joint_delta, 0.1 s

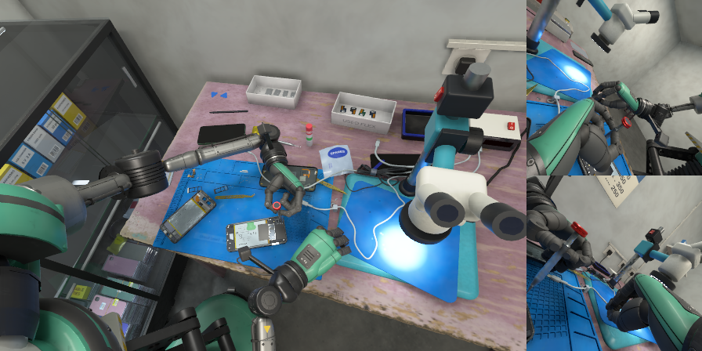R joints 28 13 -63 97 -42 -53 67, 514 85 48, 61 10 -79, 76 24 61, 0, tips 14 39 124, 21 48 125, 4 50 125, -12 51 122, -28 53 109. L joints 42 35 -37 52 127 -99 -23, 430 184 83, -77 -62 -16, -63 78 2, 0, tips 18 -37 106, 19 -53 107, 6 -46 62, -10 -43 56, -22 -42 51. Torso joints 245. Camera 362 -77 694, 13 52 -84, 88 -45 -15

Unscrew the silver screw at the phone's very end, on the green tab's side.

R501499500499501500499501t501503499i501502500m500500500r500500500l500501500 L438532535571523575524501t501484491i503515490m500500500r500500500l500500500
